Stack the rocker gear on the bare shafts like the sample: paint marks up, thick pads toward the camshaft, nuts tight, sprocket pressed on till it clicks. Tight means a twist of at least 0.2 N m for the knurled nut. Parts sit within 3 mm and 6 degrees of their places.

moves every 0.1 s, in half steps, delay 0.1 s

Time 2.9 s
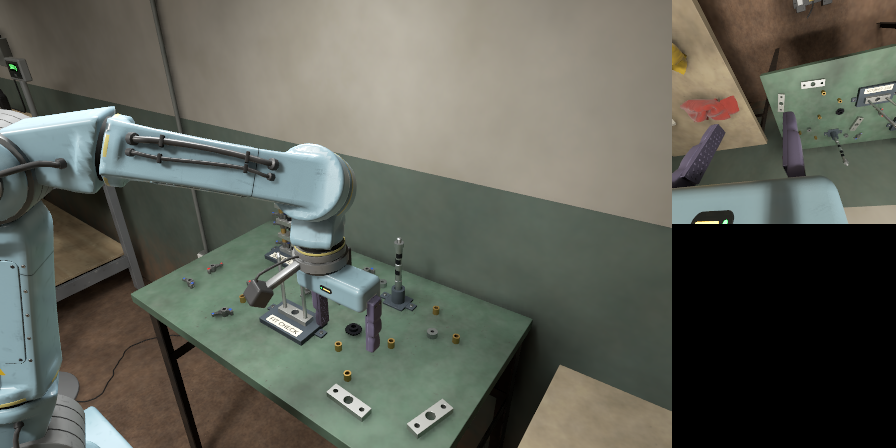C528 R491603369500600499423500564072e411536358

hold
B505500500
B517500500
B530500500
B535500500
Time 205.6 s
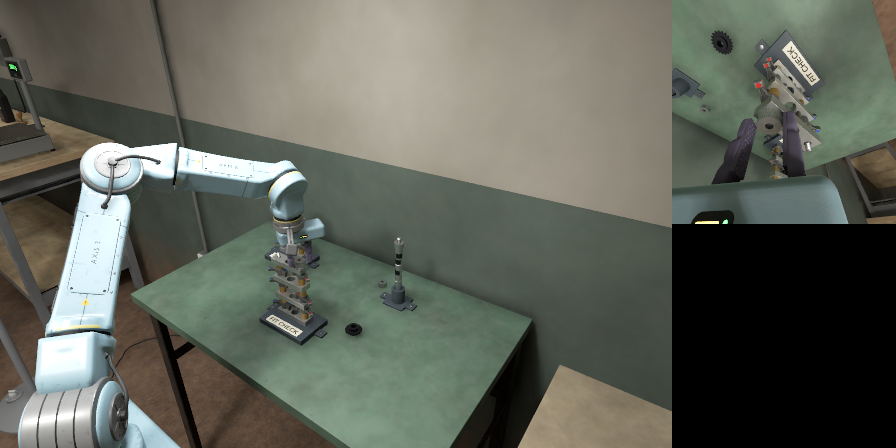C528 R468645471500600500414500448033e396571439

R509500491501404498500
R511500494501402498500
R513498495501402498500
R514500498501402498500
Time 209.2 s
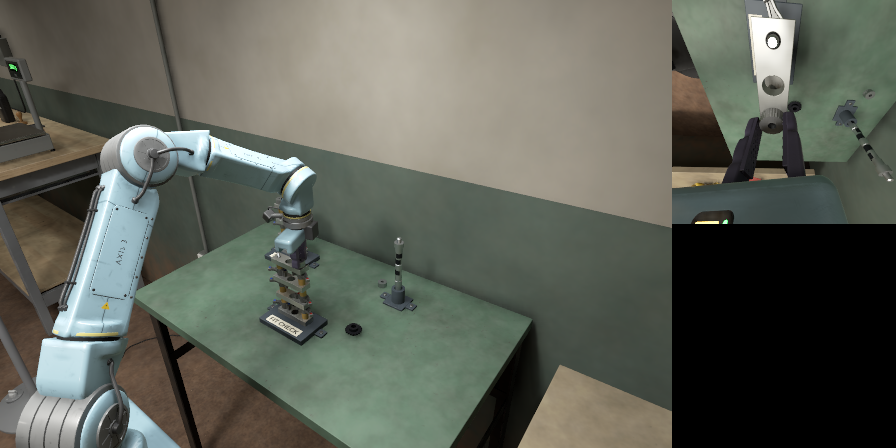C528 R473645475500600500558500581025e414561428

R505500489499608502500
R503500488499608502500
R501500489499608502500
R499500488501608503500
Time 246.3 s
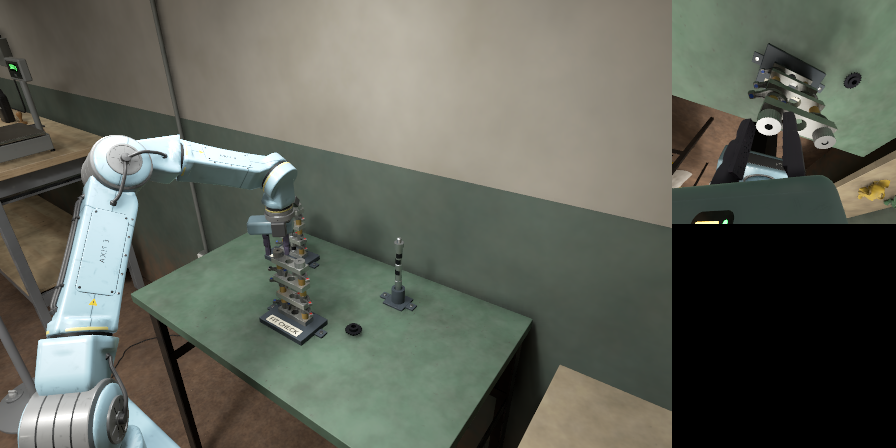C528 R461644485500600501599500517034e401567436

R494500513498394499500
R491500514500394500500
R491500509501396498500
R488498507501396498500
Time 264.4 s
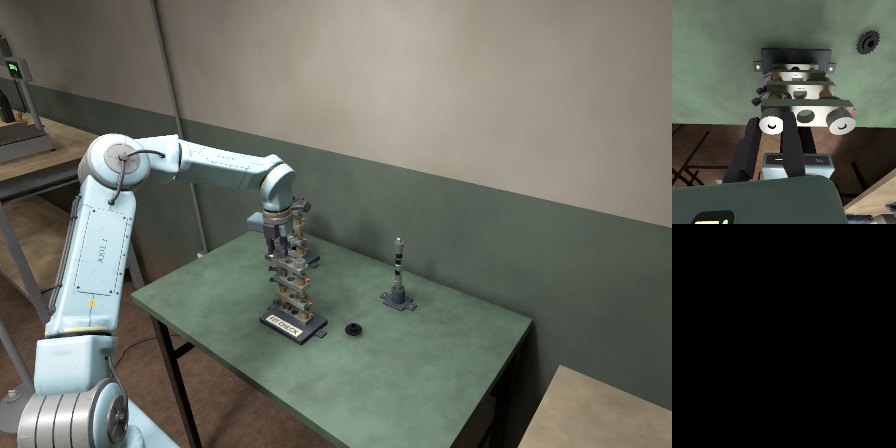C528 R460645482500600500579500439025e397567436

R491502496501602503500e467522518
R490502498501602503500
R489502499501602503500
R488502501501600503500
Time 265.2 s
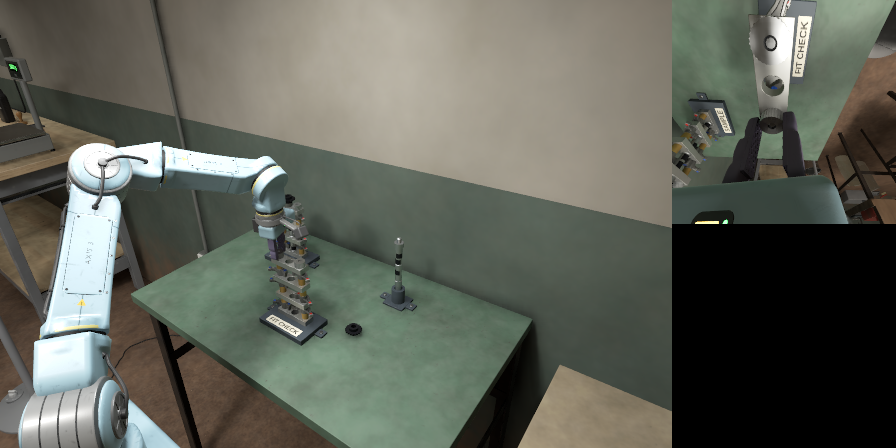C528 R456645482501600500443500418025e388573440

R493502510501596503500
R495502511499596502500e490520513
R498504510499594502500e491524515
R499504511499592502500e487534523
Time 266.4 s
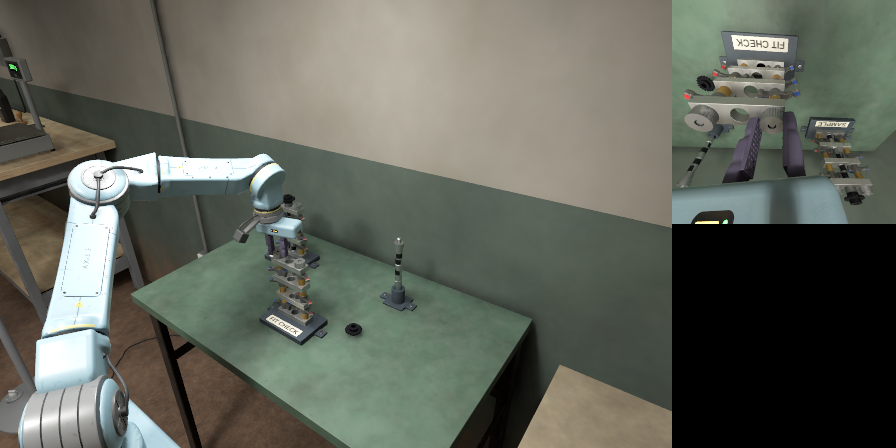C528 R454645485501600500409500541025e383582446

R495504502500486500508
R495502497500454500500
R498500490500424500500e504480486
R500500487500410500500e516462476
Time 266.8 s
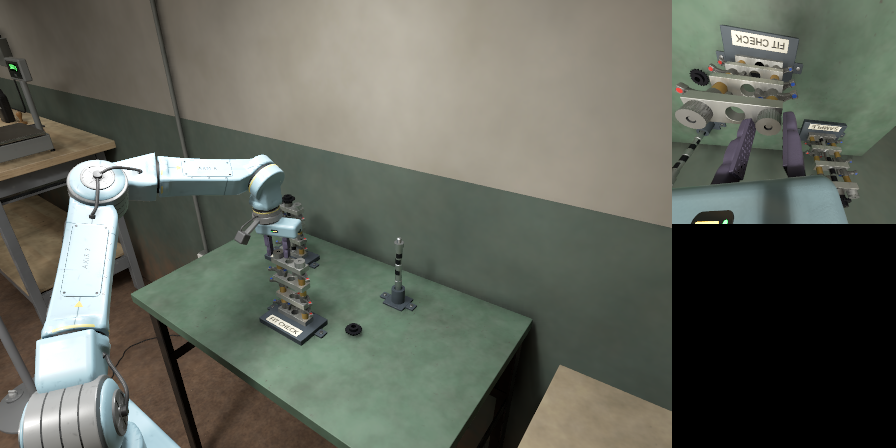C528 R454645485500600500402500518033e384580445

R501498487501408498500e515464478
R503498488501406498500
R505500489499406497500
R509500491499404497500
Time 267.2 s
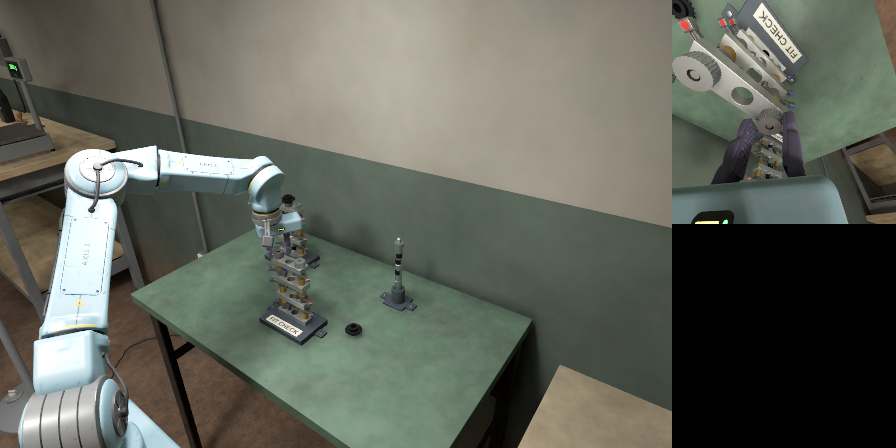C528 R454645482500600500413500450033e386574441

R511498492501402498500
R511500492501404498500
R511500494501404498500
R512500497501402498500
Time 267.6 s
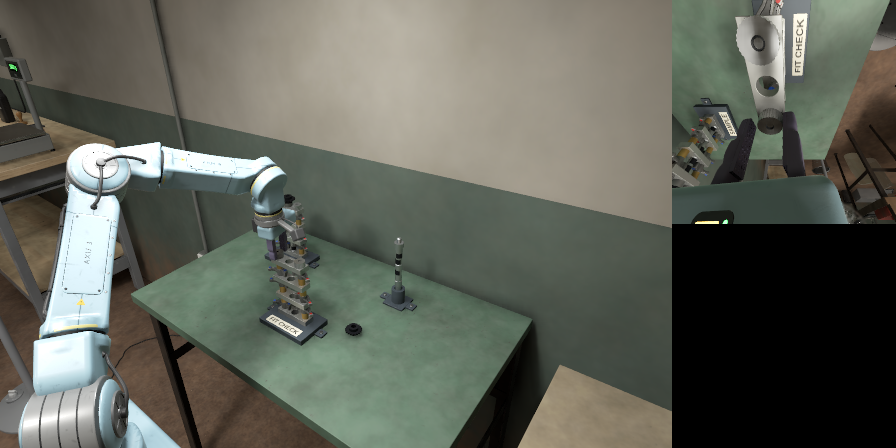C528 R456645481500600500469500405033e390571439

R513500500501404498500
R512500503498400499500
R513498506499400497500e521496497
R512498508501396498500e520496496
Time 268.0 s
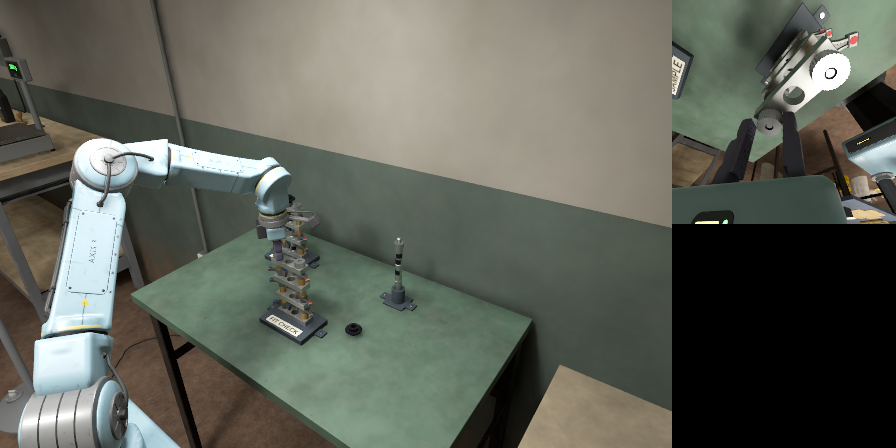C528 R459645481500600500542500409033e394569438

R509500509500394500500
R508500511500396500500
R507500512501396498500
R502500514501394498500
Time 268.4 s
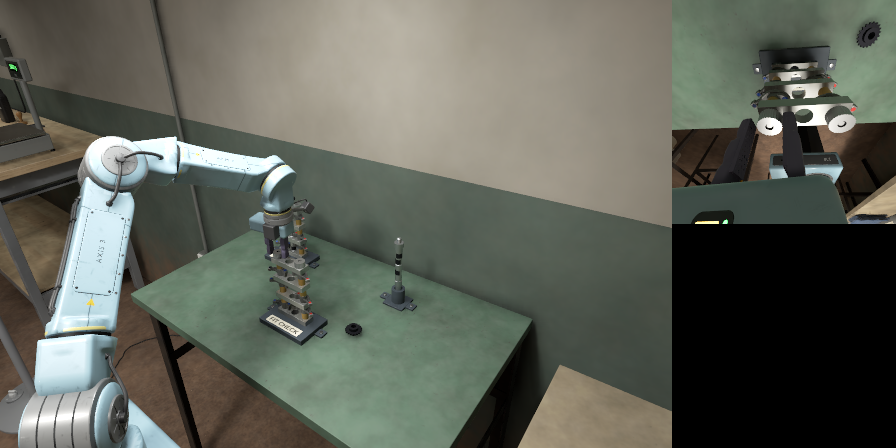C528 R461645483500600500594500467033e399567436

R499500515499392497500
R496500514499394497500
R494500513501394498500
R492498512500394500500
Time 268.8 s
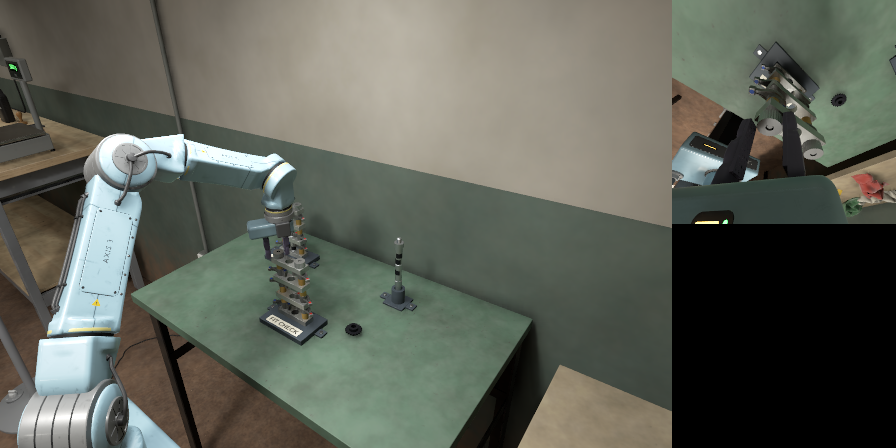C528 R461645486501600500589499546033e404565434

R489498510498392499500
R493500506501424498500
R496500503501468498500
hold
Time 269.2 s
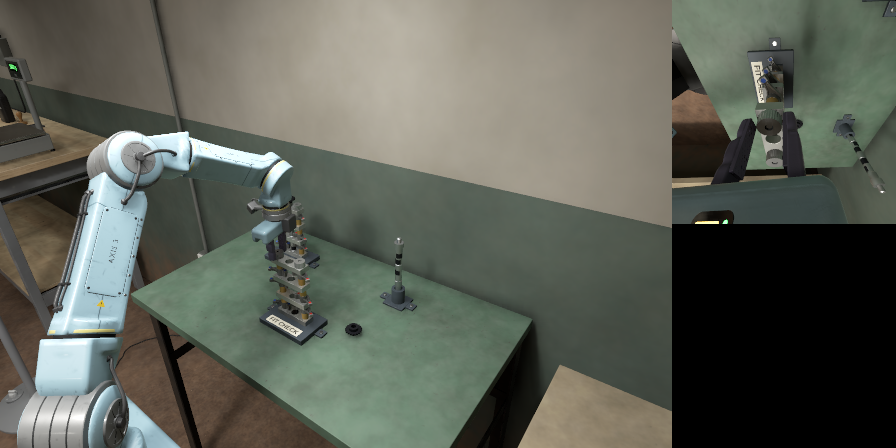C528 R459645488500600501543499590033e406564433

hold
R498500495499504502467
R498500490499514502500
R502500490499548502500
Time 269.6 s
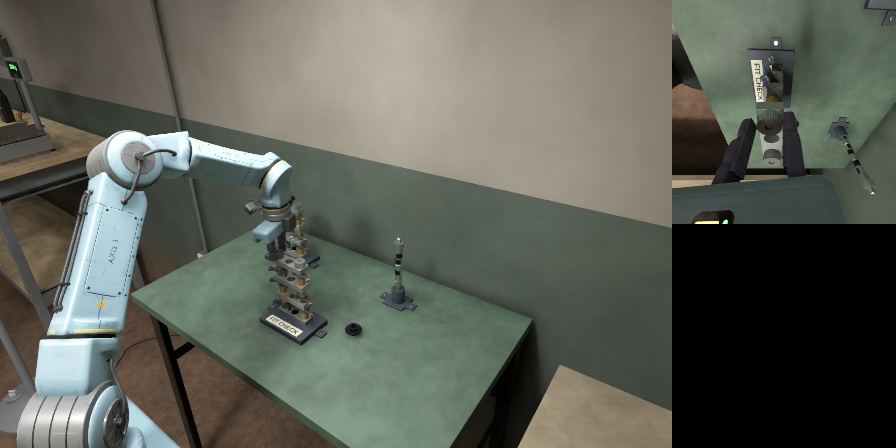C528 R459645487500600500545500590026e406564432

R506500492499584502500
R505500489499602502500e478512514
R503502488499606502500
R501502489499606502500
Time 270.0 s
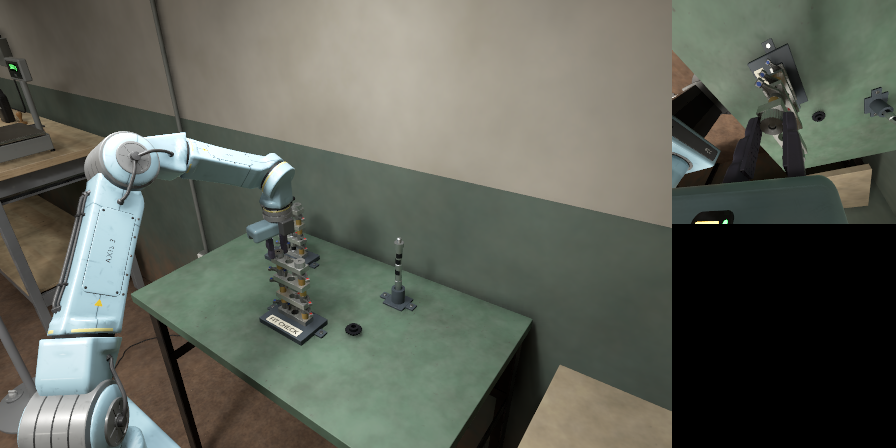C528 R460645486500600500588500547025e402566435

R499502488499606502500
R496502489499606502500
R493502490499606502500
R493502492501604503500
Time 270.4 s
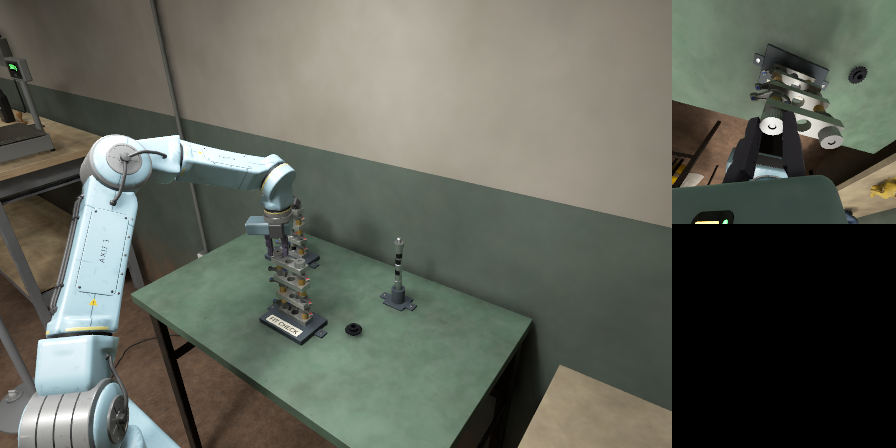C528 R460645483500600500595500470024e398568437

R490502493501606503500
R489502495501606503500
R488502497499608502500
R487502500499606502500e474516512
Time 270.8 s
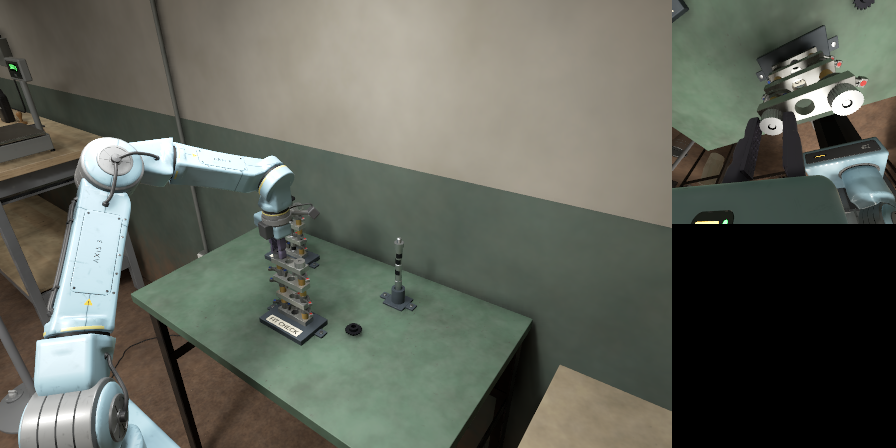C528 R459645481500600500547500412026e394569438

R488502503501600503500e477516511
R489502504502564501500
R493500506502526501500
hold
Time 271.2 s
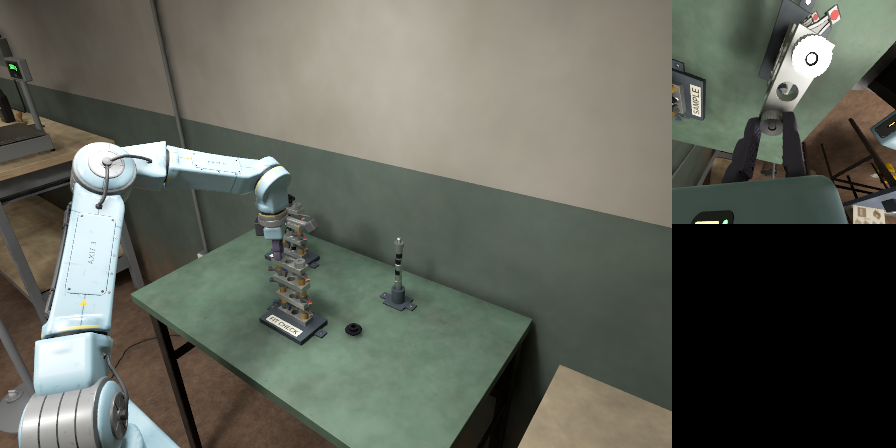C528 R457645481500600500491500400025e391571440

R497500505
R497500505502506501500
R495502506502538501500
R492502507502574501500
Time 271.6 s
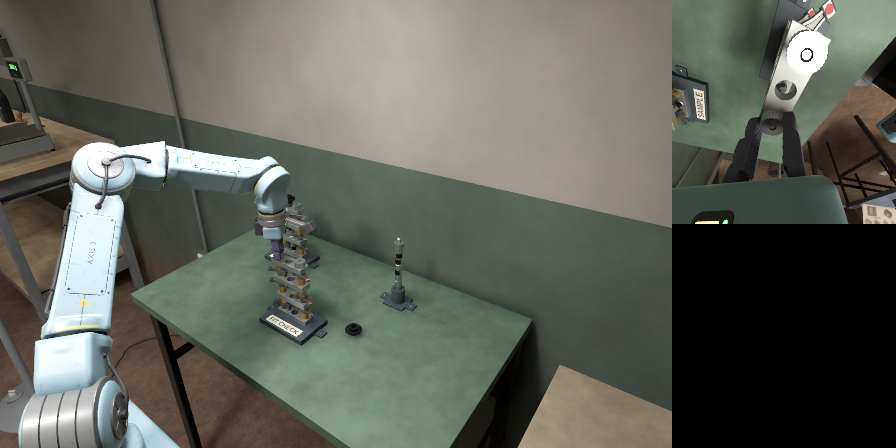C528 R457645481500600500485500401025e390572440

R489500508502590501500
R490500511502592501500
R494500513500592500500
R497500512500592500500
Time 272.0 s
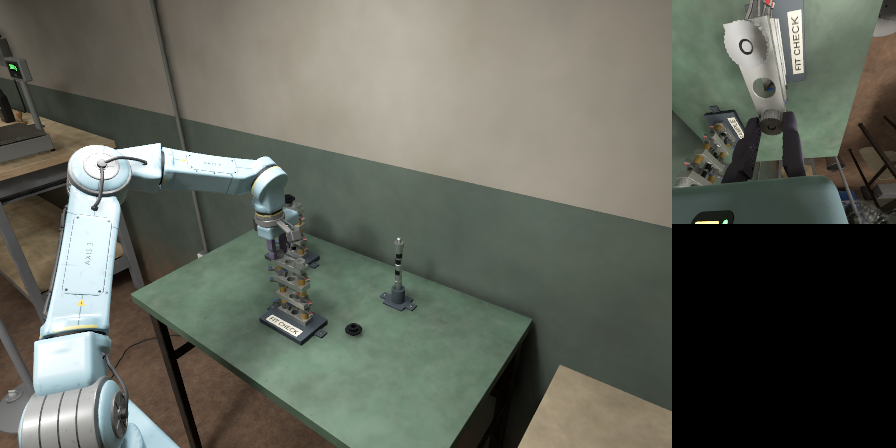C528 R455645482500600500429499430025e388574441

R499502513502592501500
R500502513502590501500
R503500508500558500500e494514508
R503500504500522500500
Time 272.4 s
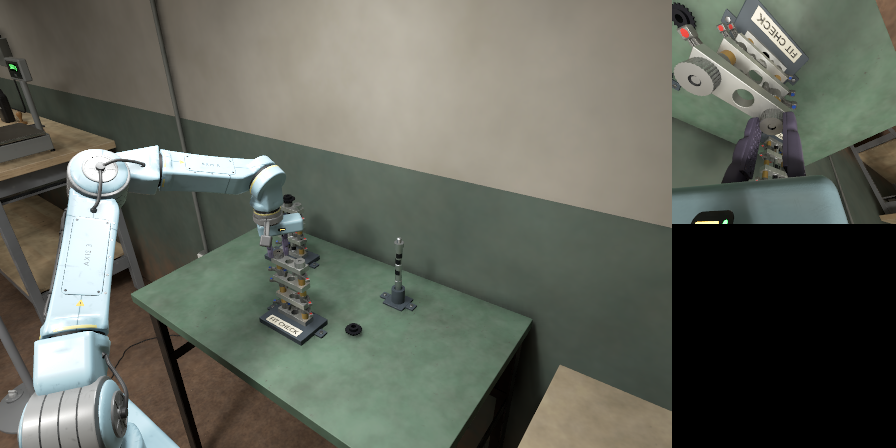C528 R454645484499600500401499485025e386576443

hold
hold
R498500499501504498510
R494500499
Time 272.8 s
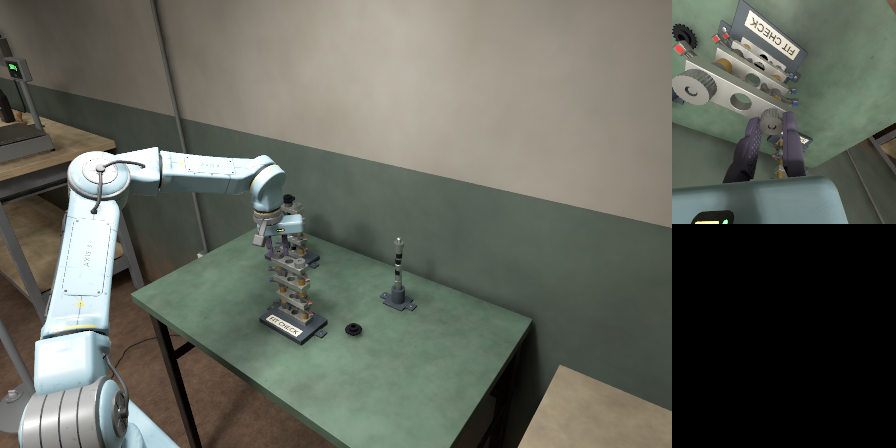C528 R454645484500600500401499489025e386576443

R494500499500502500500
R498496499
R500480500
R506462501500498500500
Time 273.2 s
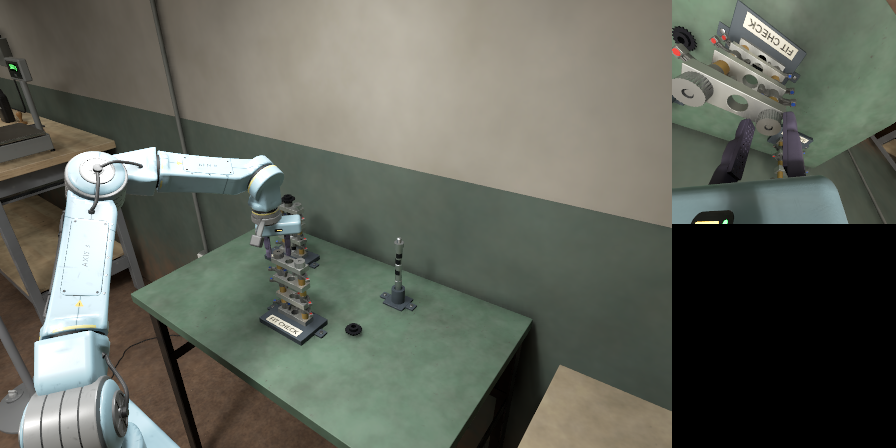C528 R453645484500600500400500490035e385575442

R539454501496484498500
R573454504492470498500
R592470506488458497500
R598486504486448493500
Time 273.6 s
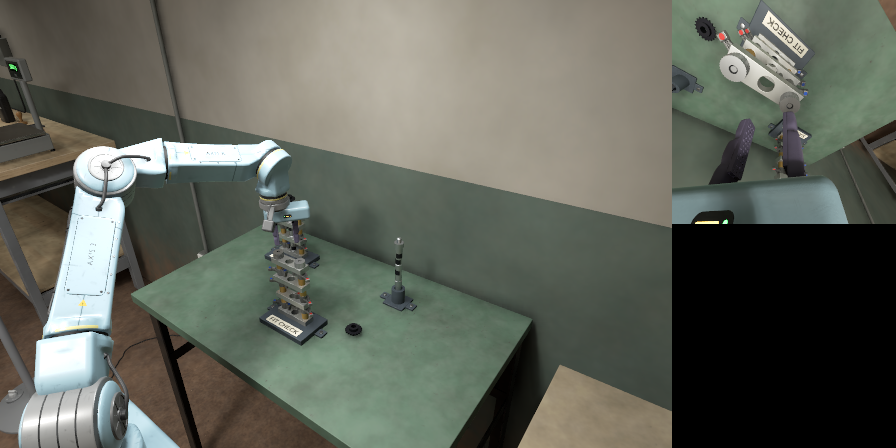C528 R464635484501600496403500475035e398575443

R595496505486442493500
R589498504486442491500
R584498504488444488500
R580498504491446487500
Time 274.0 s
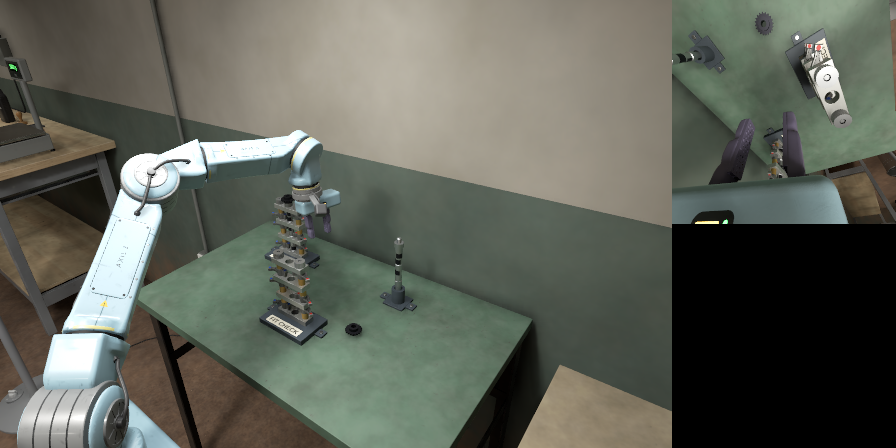C528 R484634485510599487423500437035e413582446

R582498505491444487500
R583498506492442485500
R585498507494444484500
R587496508494444484500
